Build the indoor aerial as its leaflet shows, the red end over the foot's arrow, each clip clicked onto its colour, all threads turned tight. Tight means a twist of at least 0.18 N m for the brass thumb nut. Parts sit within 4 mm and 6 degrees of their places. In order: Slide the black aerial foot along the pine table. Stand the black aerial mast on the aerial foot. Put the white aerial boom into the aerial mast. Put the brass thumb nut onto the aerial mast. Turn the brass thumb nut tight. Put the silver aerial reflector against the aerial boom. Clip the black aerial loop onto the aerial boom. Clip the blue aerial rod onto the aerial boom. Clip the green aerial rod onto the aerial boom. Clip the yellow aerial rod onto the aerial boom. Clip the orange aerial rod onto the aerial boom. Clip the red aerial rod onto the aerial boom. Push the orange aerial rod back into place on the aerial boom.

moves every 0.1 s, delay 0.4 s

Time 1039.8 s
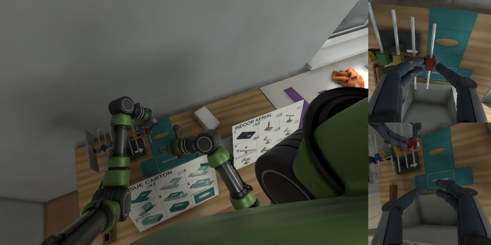C560 R483674316465588532592525531024t500479645i512520646m488520646e563649232 L452690349495600498593505537023t500521645i512481646m488480646e441648258

L510505504
L507507503
L506507502
L505508501
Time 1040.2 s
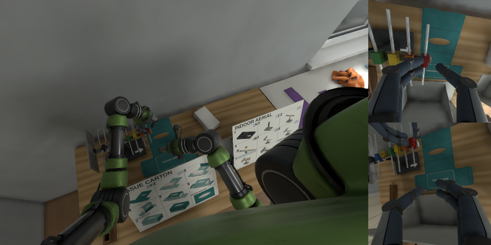C560 R483674316465588532592525531024t500479645i512520646m488520646e563649232 L455688350506600502592494538024t500521646i512480646m488480647e440649257

L503508500
L501510499
L499513498
L499517498i500499501
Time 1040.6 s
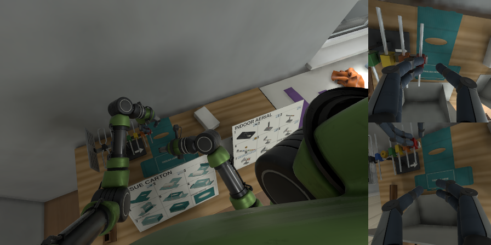C560 R483674316465588532592525531024t500479645i512520646m488520646e563649232 L457690351507600502592493538024t500521646i512480646m488480647e440648258

L498519498m500497501
L497520497i500496503
L497521496i500494504m500493504
L496520496i500490505m500490505
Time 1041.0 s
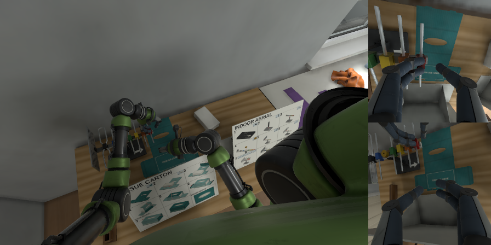C560 R483674316465588532592525531024t500479645i512520646m488520646e563649233 L458692352506600503592493538021t500521646i512483645m488483645e441648258

Li500487506m500486506
Li500483507m500483507
Li500480508m500480508
Li500478509m500478509
